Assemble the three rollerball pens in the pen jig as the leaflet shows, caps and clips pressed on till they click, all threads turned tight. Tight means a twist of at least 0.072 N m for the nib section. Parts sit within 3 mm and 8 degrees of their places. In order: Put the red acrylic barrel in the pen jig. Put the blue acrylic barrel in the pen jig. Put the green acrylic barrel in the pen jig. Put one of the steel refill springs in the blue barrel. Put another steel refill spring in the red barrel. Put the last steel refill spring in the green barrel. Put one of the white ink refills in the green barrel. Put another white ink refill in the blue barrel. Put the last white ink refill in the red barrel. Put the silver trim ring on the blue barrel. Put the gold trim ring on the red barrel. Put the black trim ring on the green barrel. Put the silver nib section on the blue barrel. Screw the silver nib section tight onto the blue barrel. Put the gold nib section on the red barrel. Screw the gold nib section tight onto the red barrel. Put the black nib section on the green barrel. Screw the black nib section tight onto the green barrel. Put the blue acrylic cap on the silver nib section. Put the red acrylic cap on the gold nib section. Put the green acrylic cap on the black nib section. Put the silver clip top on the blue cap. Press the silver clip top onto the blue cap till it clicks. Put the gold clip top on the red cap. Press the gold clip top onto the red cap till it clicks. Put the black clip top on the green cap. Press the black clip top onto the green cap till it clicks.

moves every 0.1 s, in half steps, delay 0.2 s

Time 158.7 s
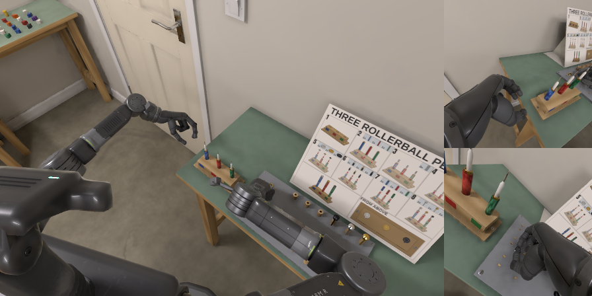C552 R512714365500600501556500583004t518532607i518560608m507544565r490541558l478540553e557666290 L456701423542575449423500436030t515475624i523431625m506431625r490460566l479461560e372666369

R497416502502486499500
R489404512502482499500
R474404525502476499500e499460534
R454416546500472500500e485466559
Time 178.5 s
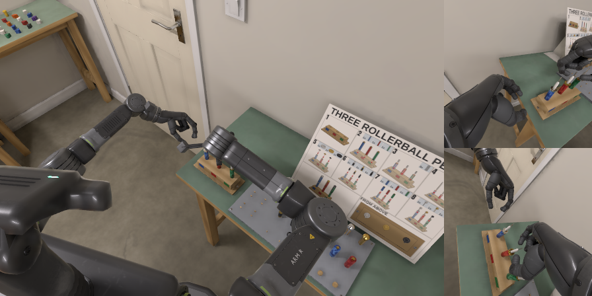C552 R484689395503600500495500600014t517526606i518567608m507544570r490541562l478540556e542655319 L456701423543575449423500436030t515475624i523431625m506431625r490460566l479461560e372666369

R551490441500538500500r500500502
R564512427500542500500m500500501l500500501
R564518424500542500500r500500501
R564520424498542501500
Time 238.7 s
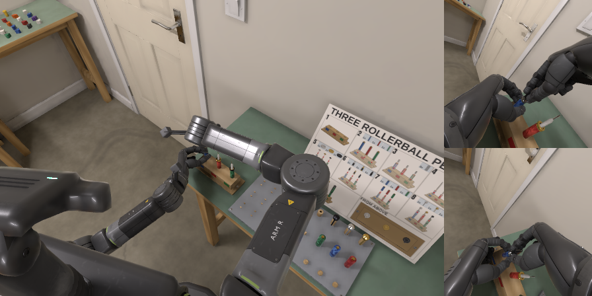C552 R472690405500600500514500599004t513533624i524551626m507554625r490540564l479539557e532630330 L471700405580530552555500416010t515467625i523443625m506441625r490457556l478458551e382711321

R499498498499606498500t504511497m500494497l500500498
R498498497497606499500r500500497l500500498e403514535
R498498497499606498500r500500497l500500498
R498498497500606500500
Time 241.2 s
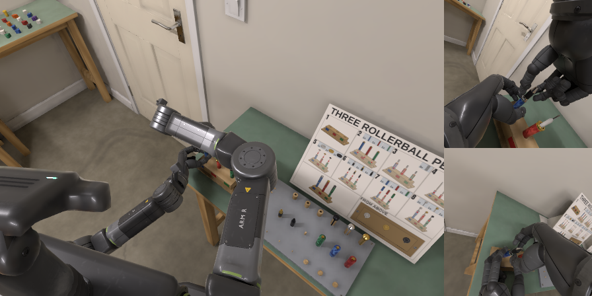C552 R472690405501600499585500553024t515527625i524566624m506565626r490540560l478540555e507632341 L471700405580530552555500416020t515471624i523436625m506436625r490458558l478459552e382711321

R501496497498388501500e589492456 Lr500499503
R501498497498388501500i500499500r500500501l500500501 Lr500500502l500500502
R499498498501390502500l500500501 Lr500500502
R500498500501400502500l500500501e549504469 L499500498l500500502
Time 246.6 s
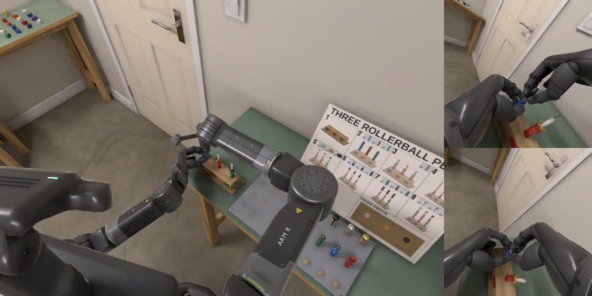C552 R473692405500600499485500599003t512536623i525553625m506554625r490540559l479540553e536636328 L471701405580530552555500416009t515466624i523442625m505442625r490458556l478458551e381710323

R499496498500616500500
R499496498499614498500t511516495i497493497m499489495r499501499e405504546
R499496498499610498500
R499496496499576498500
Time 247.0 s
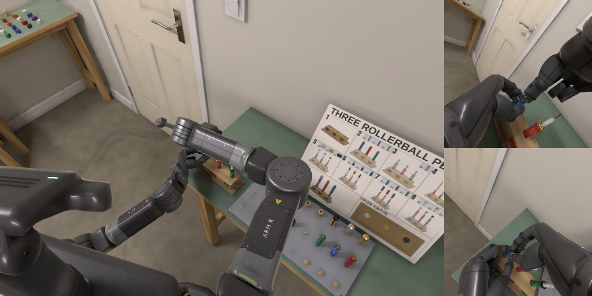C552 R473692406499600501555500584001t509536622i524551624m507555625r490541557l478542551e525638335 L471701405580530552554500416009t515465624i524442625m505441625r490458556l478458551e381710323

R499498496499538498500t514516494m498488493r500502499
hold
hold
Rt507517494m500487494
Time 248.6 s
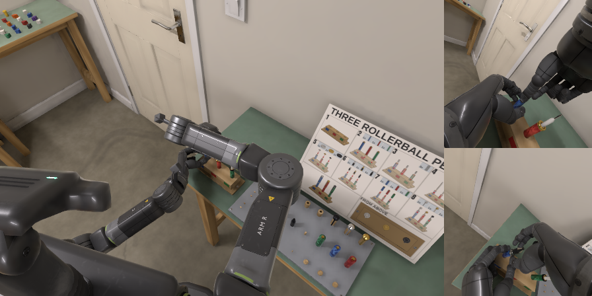C552 R473692405500600500550500586026t513525625i524565626m506566626r490541564l479539559e521637336 L471701405580530552555500416019t514470624i524437625m505436626r490459557l478459552e381710322

R499496498501390502500e556496464 Lr500500502l500501504
R499498498501400502500r500499501e538494474 L499500498r500500502
R500496500501410502500 Lr500500502
R500494500501436502500 Lr500500502l501500501
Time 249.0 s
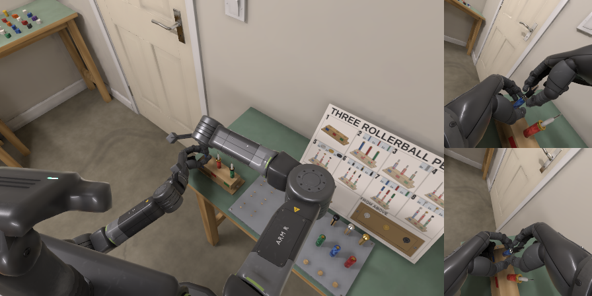C552 R473692405501600499479501598023t515528625i524565626m506566626r490541565l479539559e535637329 L471701404580530552555500416022t515472624i524435625m506434626r490460563l478461558e381710322

Lr500500502l501500501
hold
hold
Li500501500m500502499
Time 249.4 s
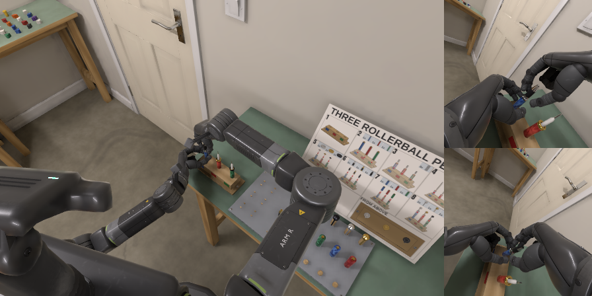C552 R473692405500600500446500584023t515528625i524565626m506566626r490540566l479539559e538637327 L471701405580530552555500416022t515472624i524435625m506434626r490460565l479461559e381710322

R499500498 Lt500496500i500504500m500506499
hold
Lt500496500i500505500
Lt500496500i500505500m500504500
Lt500496500i500505500m500499500
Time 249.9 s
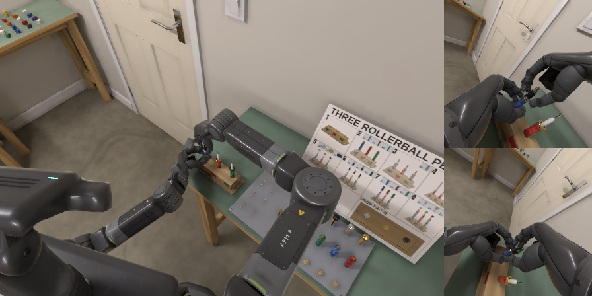C552 R473692405500600500446500584023t515528625i524565626m506566626r490540566l479539559e538637327 L471701405580530552555500416015t515468624i524439625m506439625r490460566l479461559e381710322

Lt500501500i500503500
Lt501492497i499504498m500504498
Lt502481493i498509496m500510496r500500497l500500498
Lt503471488i497514494m500514494
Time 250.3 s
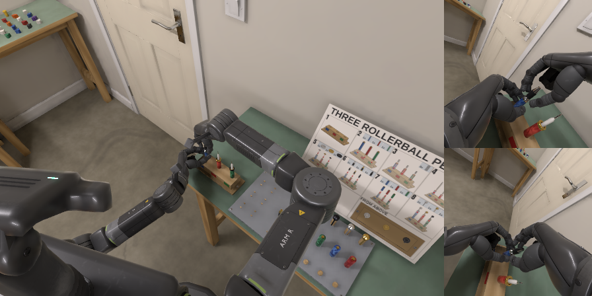C552 R473692405500600500446500584023t515528625i524565626m506566626r490540566l479539559e538637327 L471701405580530552555500416013t515468625i524441626m506439625r490460566l479461559e381710322

Lr500500497l501500497
Lr500500497l501499497
hold
Lm498513494r500500497l500500498
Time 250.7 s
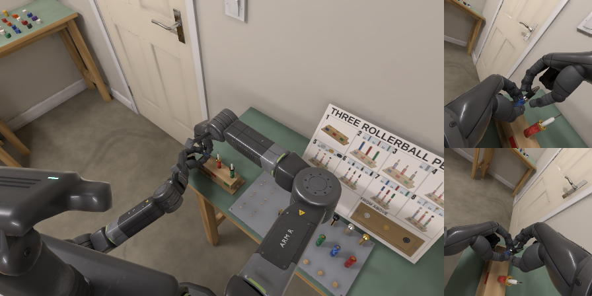C552 R473692405500600500446500584023t515528625i524565626m506566626r490540566l479539559e538637327 L471701404580530552555500416009t515465624i524442625m507441624r490460563l479461557e381710322

Lr500500497l500500498
hold
Li497514494r500499498l500499498
hold
Rt500505500i500495500m500496500
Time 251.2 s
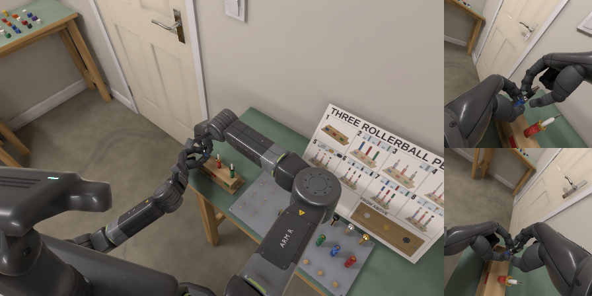C552 R473692405500600500446500584023t515528625i524565626m506566626r490540566l479539559e538637327 L471701405580530552555500416009t515465624i524442625m506441624r490460558l479460553e381710322

R498496497500498500500t500506500i500493500m500495500 Lr500499499l500499498
Rt500506500m500494500
Rt500506500i500493500m500494500
R499498498t500505500i500493500m500494500 Lr499499499
Rt500501499i500493499m500494499
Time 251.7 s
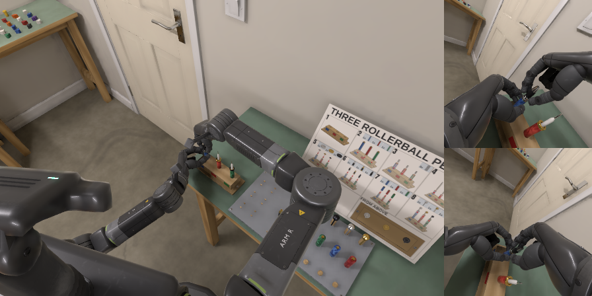C552 R473692405500600500445500584012t515533625i524559626m506561626r490540566l479539559e538637326 L471701405580530552555500416009t515465624i523442625m506441624r490459557l478459551e381710322

Rt500500499i499498499m500494500
Rt500504499i499496499m500499500
R499498498500510500500t501514497i498493498m500497498r500500499l500500499
R499498498500538500500t502520494i498489496m500495496r500500497l500500497e498498501
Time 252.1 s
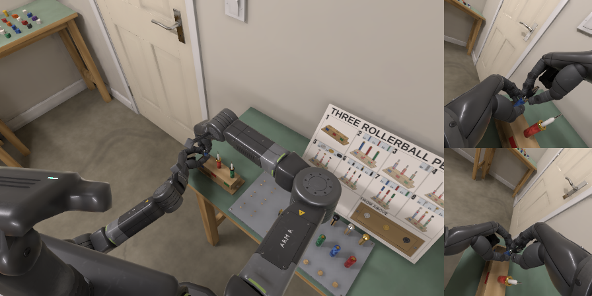C552 R473692405500600500445500584006t515533625i525555626m506554625r490540566l479539559e538637327 L471701405580530552555500416009t515465624i523442625m506441624r490458556l478458551e381710322

R499498498500568500500l501500497
R498498497502590499500i497489496m499494497r500500497
R499498498502604499500t504519493i496489496m499492496r500500497l501501498
R499498498500614500500t506521492i496488496m499490495l501501498
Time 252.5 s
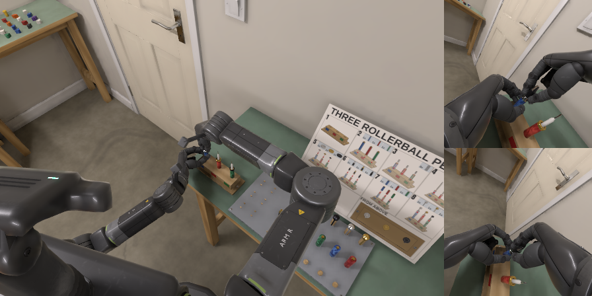C552 R473692405500600499465500594003t513536625i525554626m506554625r490540564l479539557e537637327 L471701405580530552555500416009t515465624i523442625m506441624r490458556l478458551e381710322

R498498501500620500500t508522492i496487495m500490495r500500497l500500498e419498548
R500498500499620498500t510522492r500500497l500500498
R499498498499618498500t512522491i497489495m499488494l500500498
R499498496499596498500t514522492i497490496r500501498l500501498
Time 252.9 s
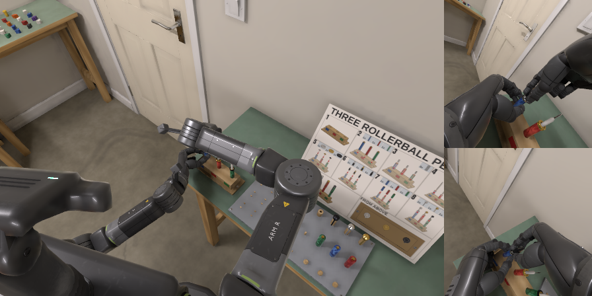C552 R473692405499600500536500593001t509537624i524552626m506555625r490540561l479540554e527636333 L472701405580530552554500416009t515465624i523442625m506441625r490458556l478458551e381710322

R499498496499554498500
Rt517521492m500487493r500501498l500501499
hold
hold
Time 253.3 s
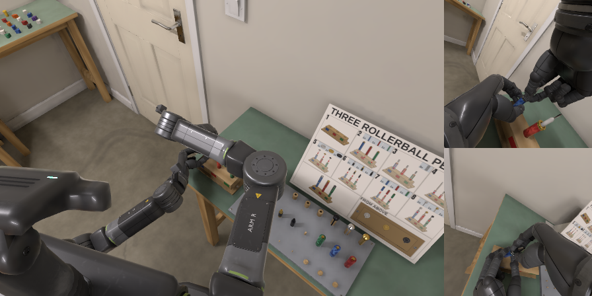C552 R472692405500600500583500556000t507540623i524550625m504555625r490540558l479541552e512638340 L472701405580530552554500416009t514465623i523442625m506440625r490458556l478458551e381710323

Rt519520492i497491496r499502499l500501499
Rt512516495i498493497m501490495r500501500 Lt504481493i499511496m500511495r500499500
R501496497500498500500t505505499i499498499m500497499l501500500 Lt501493498i500504499m500504498
R502496499500496500500t500499500i500501500m500501500r500499500l500499501 Lt500501500i500499500m500499500r500501500
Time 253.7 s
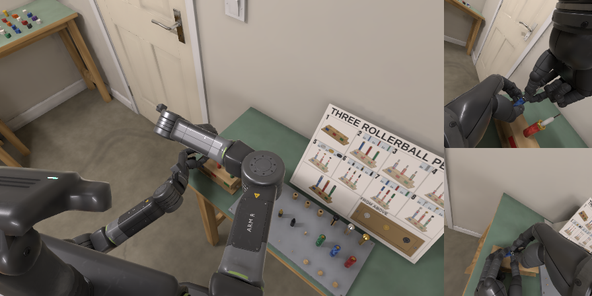C552 R472692405500600500584500555000t507540623i524550625m504555625r490541556l478541551e512638340 L472701404580530552554500416009t514464623i523441625m506440625r490458556l478458551e381710323

R502496499500492500500i500502500m499501500r500499500e506492498 Li499499500m499499500r500501500
R499498498500482500500t501498500i500502500m500501499e514490495 Lt500501500i499498500m499498500
R499498498500450500500t501498500i500502500m500501499 Lt500502500i499498500m500498500
R501498497500414500500t502494500i500507500m500505499r500500502l501500501 Lt500503500i500496500m500496500
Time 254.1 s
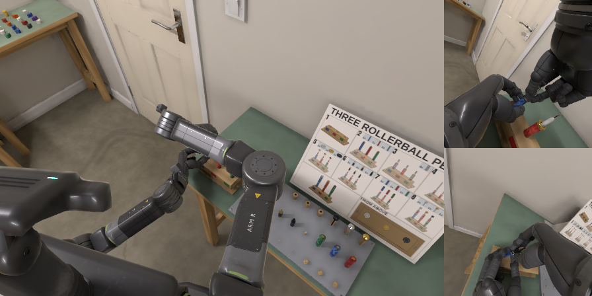C552 R473692405500600500582500557001t506538623i525552625m504557626r490541557l478541552e512638340 L471701404580530552554500416013t514467624i524440626m506439626r490458556l478458551e381710322

R502498496500392500500t505490501i499514500m501510500r500498503l501498503e591492459 Lt500504500
R502498496500386500500t506493501i499514499m502511500r500499506l501498506 Lt500502500r500500501l500501501
R501498497500384500500t505496501i499508500m502504500r500500504 Lr500502503
R499496498501386502500t504499500i500501500m501499500r500500503e564502459 Lt501501501r500501506l501502505
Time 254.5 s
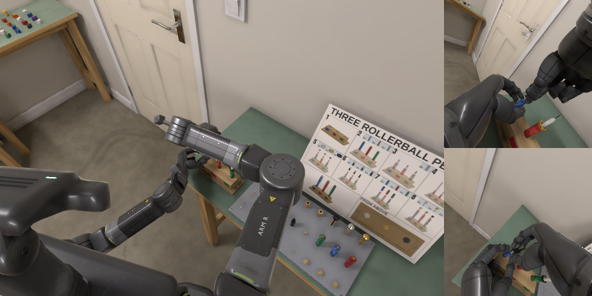C552 R473692405500600500547500588013t508533623i525559625m504562625r490540558l479540553e524636335 L471701405580530552555500416019t514470624i523436626m506435626r490458556l478458551e381710322

R499496498501396502500t502499500r500500502l500500502e545492469 Ll501501503
R499496498501406502500i500498500r500500502 Lr500500503l501501506
R498494501501424502500r500500502l500500502 Lr500500502
R498496501502456503500 Lr500500502
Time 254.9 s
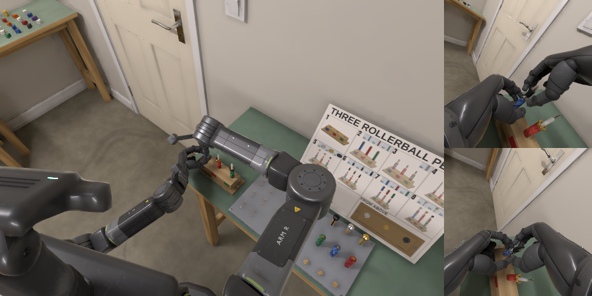C552 R473693405501600499476501597022t514529624i524566625m506566625r491540563l479539558e536636328 L471701405580530552555500416021t515471624i523435626m506435626r490460561l479460555e381710322

Rt501500500r500500502 Lr500500502l500500502
Lr500500502
R499498498500500500500 Li501499500r500500502
R499498498
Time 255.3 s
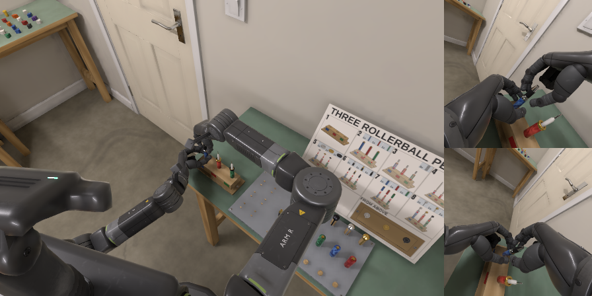C552 R473692405500600501444500583022t514528624i524565625m506566625r491540565l479539560e538637326 L471701405580530552555500416022t515472625i523435626m506435626r490460564l479461558e381710322

hold
Lt500497500i500503500m501502500
Lt500494500i500506500m501506500
Lt500494500i500506500
Lt500494500i500507500m500506500
Lt500499500i500507500m500501500
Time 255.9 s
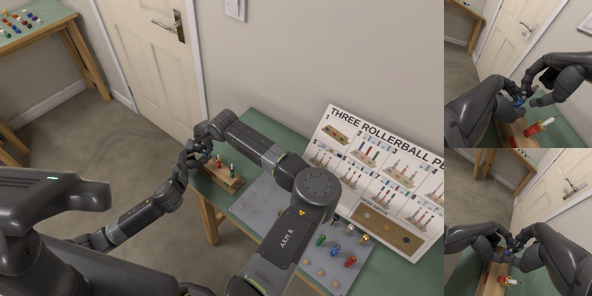C552 R473692405500600500444500583022t515528624i524565625m506566625r491540566l479539560e538637326 L471701405580530552555500416017t515469625i524437626m507437626r490460566l479461559e381710322

Lt500495499i499503499m499503499
Lt502483494i498507497m499508496r500500498l500500499
Lt503473489i497511495m499513494r500500497l501500497
Lt504469486i497514494m499515493
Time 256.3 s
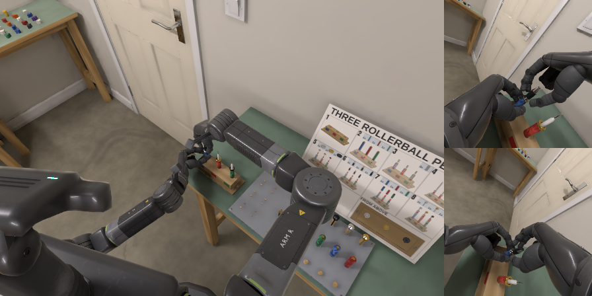C552 R473692405500600500444500583022t515528624i524565625m506566625r491540566l479539560e538637326 L471701405580530552555500416012t515468625i525442627m507440626r490460566l479461559e381710322

Lt503471487r500500497
Li497515493m499516492r500500497l501500498
Li497515494l501500498
Lr500500497l500500498
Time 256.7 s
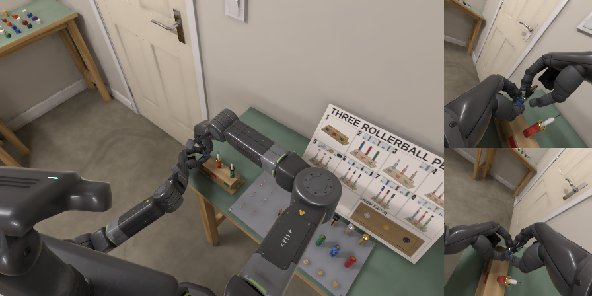C552 R473692405500600500444500583022t515528624i524565625m506566625r491540566l479539560e538637326 L472701405580530552555500416008t515464624i524443626m506440626r490460562l479461556e381710322

Ll500500498
hold
Lr500499498l500499498
Rt500503500i500496500m500496500
R496498498t500504500
R493498497i500495500m500495500 Lr500499498l500499499
Rt500503500i500495500m500495500
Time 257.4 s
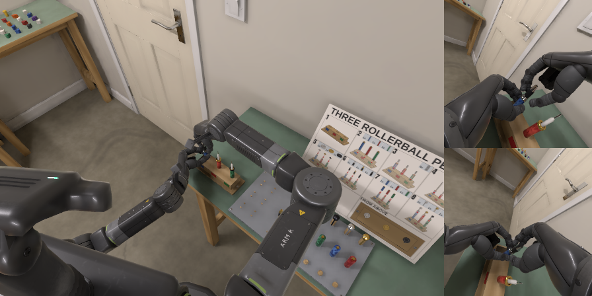C552 R473692405500600500444500583021t515529624i524564625m506565625r491540566l479539560e538637326 L472701405580530552555500416008t515464624i523443626m507441625r490459558l479460552e381710322

Rt500503500i500495500m500495500
Rt500503500i500495500m500495500 Lr499498499l500499499
Rt500503500i500495500m500495500
Rt500499500i500499500m500495500
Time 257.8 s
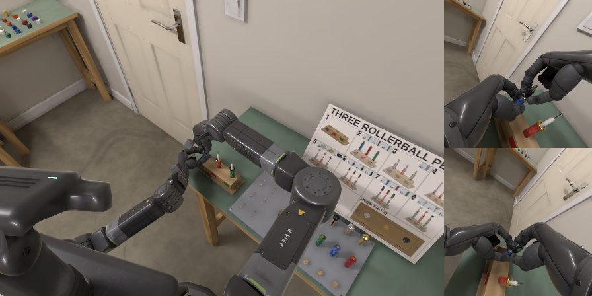C552 R472692405500600500444500583010t515533624i524558625m506558625r491540566l479539560e537637327 L472701405580530552555500416008t515464624i523443626m507441625r490458556l478459551e381710322

R499498498498510501500m500495500
R499500498497540499500t500507498i499496498m500498498r499501499l500500499
R499500498499570498500t501514496i498492497m500497497r500500497l501500497
R498498497501592497500t501516495m500496497
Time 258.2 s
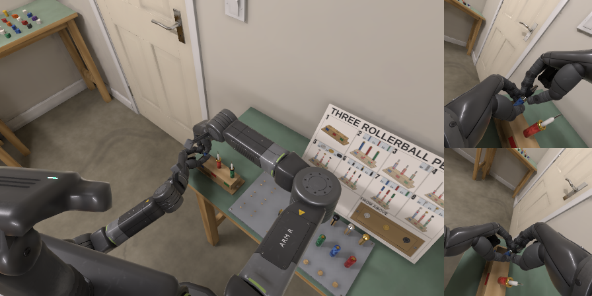C552 R472692405500600500446500584007t515532624i524556626m506554626r491540566l479539560e537637327 L472701405580530552555500416008t515464624i523443625m507441625r490457556l478458551e381710322

R497498499502602499500t503516495i498492497m499494497r500500497
R497498499500610500500t504518494i498491497m499492496r500500497l501500497
R497498499500616500500t506518493m499491495r500500497
R500498500500620500500t507518494i497491497r500500497e409504548
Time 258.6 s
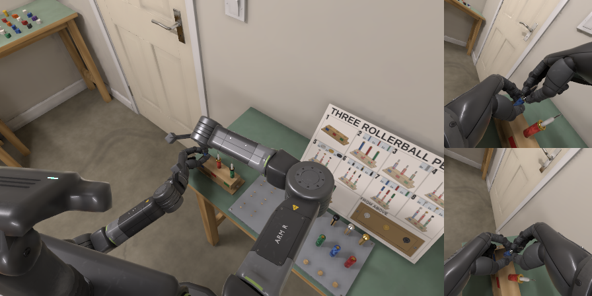C552 R472692405500600499497501600004t512536624i524555625m506554625r490540563l479539557e533635330 L472701405580530552555500416008t515464624i523442626m507440625r490457556l478458551e381710322

R499498498501620497500t509517494r500500497l500500498
R499496498501596497500t511517494i497491496l500500498
R499496496499554498500 Lt502473488
Rt512517494r499501498l500501498
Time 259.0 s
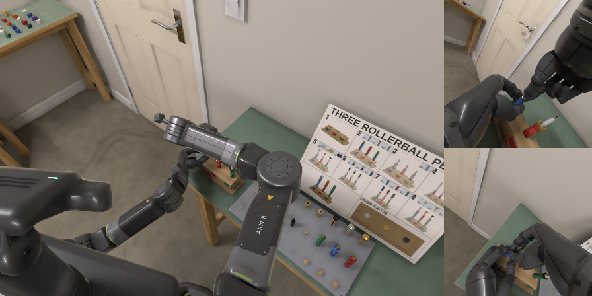C552 R472692405499600500567500574001t509537623i524553625m506554625r491540560l480539554e518636338 L472701405580530552554500416007t515463624i523442626m507440626r490457556l478458551e381710323

hold
Rt513518494
Rt510514496i498494498m500493497 Lt502480492i499511496m499513494
R500498500500498500500t503505499i499498499m500498499 Lt501493498i500504499m500505498
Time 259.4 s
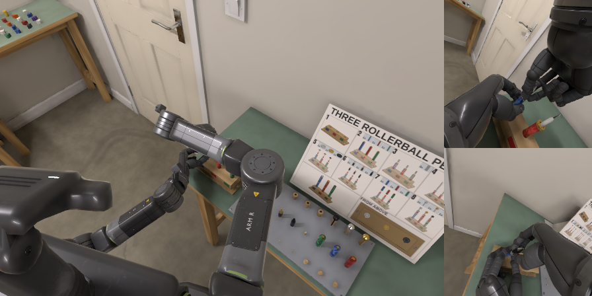C552 R472692405500600500583500556001t509537623i524553625m506554625r490540557l479540552e512637340 L472701405580530552554500416007t514463624i523443626m507440626r490457556l478458551e382710323

R500498500500494500500t500499500i500501500m500501500r500500501 Lt500501500i500499500m500499500
R499498498500490500500i500501500m500502500 Lt500501500i499499500
R501498497500482500500t501499500i500502500m500503500 Lt500501500i499499500m500499500
R499498498500450500500t501498500i500502500m500503500e543488485 Lt500502499i499498499m500498499
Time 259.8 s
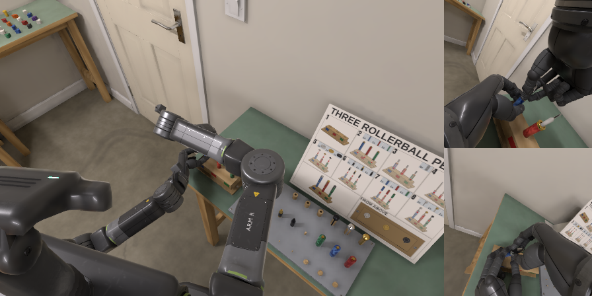C552 R472692405500600500582500557003t509535624i524554625m506554625r490540557l479540552e512637340 L472701405580530552554500416009t514464624i524441626m507439627r490457556l478458551e381710323

R502498499500416500500t502494500i500507500m500507500r500500501l500500502 Lt500505500i499494499m500495499r500501501l500501501
R501496497500392500500t504492500i500511500m500508500r500499503l500500503 Lt500507500i500493499r500501502
R502498496498386501500t504495500i500508500r500500506l500499503e588496454 Lt500505501i501495500m499498500r500502506l501502505
R501498497499384503500t504499500l500499505 Lt501502500i501499500r500501504l501501504
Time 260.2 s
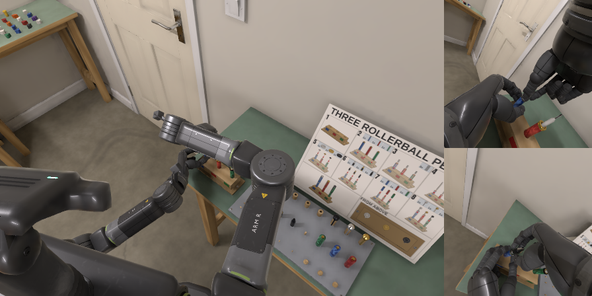C552 R472692405501600500561500579010t509532624i524557625m506558625r490540558l479540552e519635337 L471701405580530552555500416015t514467624i523438625m507436626r490457556l478458551e381710322

R499498498499386503500t502501501r500500503e562496460 Lr500502507l501501506
R499498498501396502500t502501501r500500502l500500504e543496471 Lm500501500r500501505
R499496498501406502500r500500502 Ll501501504
R497496499502424503500 Lr500500502l500500502
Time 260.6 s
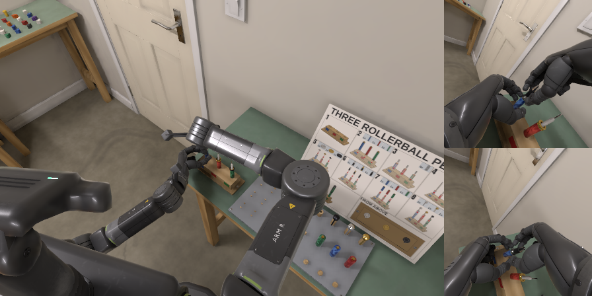C552 R472693405501600499491501600022t514528624i524565625m506565625r490540564l478539557e534635329 L471701404580530552555500416023t515472624i524434625m506434626r490459562l478460556e381710322

R498496501502456503500 Ll500500501
R499498498501484502500l501500500
hold
hold
